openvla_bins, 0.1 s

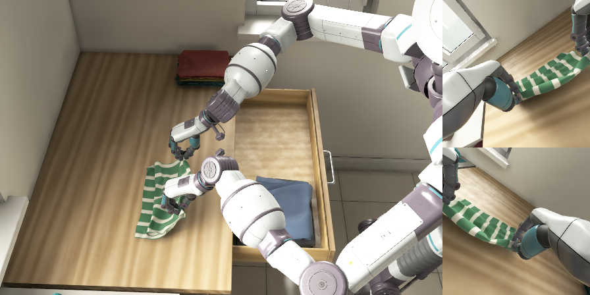R -126 26 1867, -6 68 73, -100 -8 -2, 0, tips 23 53 151, 30 70 153, 6 65 152. L -132 188 1719, -6 67 74, 100 7 2, 0, tips 23 -53 151, 30 -72 154, 6 -66 152. Base. Camera 1618, 1 -67 -74

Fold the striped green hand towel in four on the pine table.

124 123 122 128 128 128 0 128 128 128 128 128 128 128 128 128 124 123 123 129 128 128 0 128 128 128 128 128 128 128 128 128 128 128 128
